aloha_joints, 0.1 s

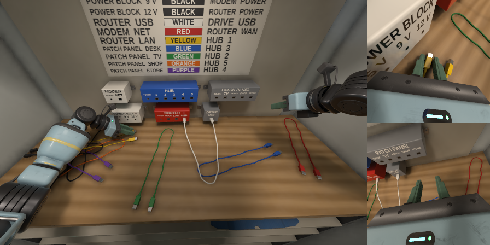R joints 126 71 -94 115 62 -57 48, 586 -351 223, 76 7 -64, 9 -100 -1, 34. L joints 72 30 -25 60 78 -77 -59, 669 269 16, 33 -64 -70, -88 -47 1, 22. Torso joints 434. Base. Head 0 40. Camera 183 0 485, 76 0 -64, 0 -100 0
[1.262, 0.519, -0.434, 1.054, 1.357, -1.336, -1.022, 0.20, 2.202, 1.244, -1.649, 2.013, 1.086, -1.001, 0.841, 0.31, 0.434, 0.000, 0.000, 0.000, 0.000, 0.701]

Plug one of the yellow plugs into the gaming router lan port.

[1.258, 0.531, -0.428, 1.056, 1.365, -1.348, -1.025, 0.26, 2.202, 1.245, -1.649, 2.014, 1.085, -1.002, 0.842, 0.31, 0.434, 0.000, 0.000, 0.000, 0.000, 0.700]
